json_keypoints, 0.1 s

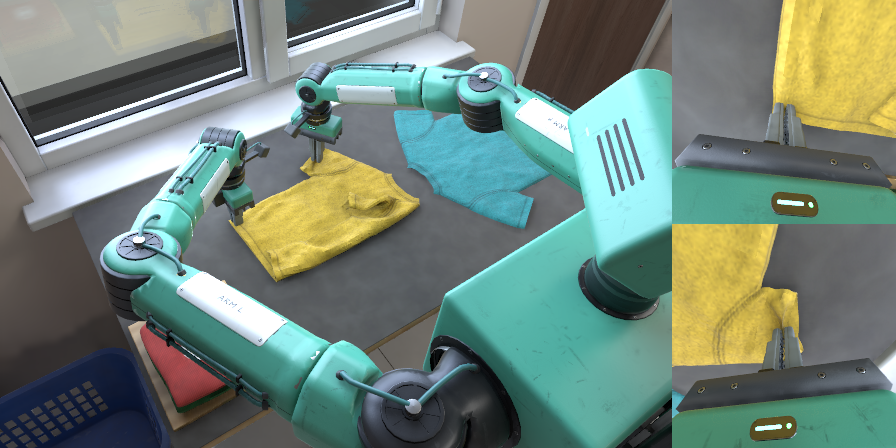R 788 -83 14, 0 0 -100, 84 55 0, 3. L 716 171 15, 0 0 -100, -100 -4 0, 3. Base. Camera -38 426 921, 53 -36 -77, -55 -83 2
{"right": {"points": [788.6, -83.7, 134.4, 778.7, -89.6, 14.4, 798.2, -76.9, 14.4]}, "left": {"points": [715.8, 171.1, 134.5, 704.1, 170.5, 14.5, 727.3, 171.4, 14.5]}, "base": [0.0, 0.0, 0.000]}

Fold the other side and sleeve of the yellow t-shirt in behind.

{"right": {"points": [785.7, -86.4, 131.2, 775.9, -91.4, 11.2, 794.0, -79.6, 11.2]}, "left": {"points": [712.2, 171.7, 132.3, 701.1, 171.1, 12.3, 723.1, 172.0, 12.3]}, "base": [-0.1, 0.1, 0.000]}
